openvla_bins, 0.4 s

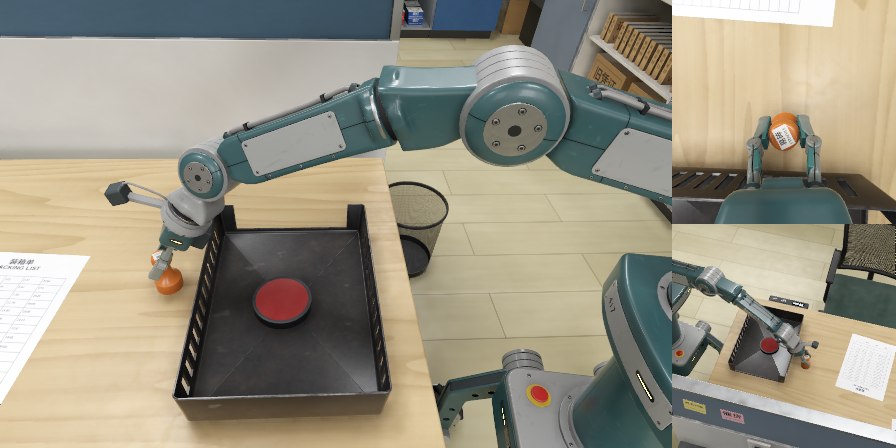R -269 60 684, -56 66 51, -11 -66 74, 28. Base. Camera 563, 3 -74 -67

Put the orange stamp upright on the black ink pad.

130 109 110 128 128 128 0 128 128 128
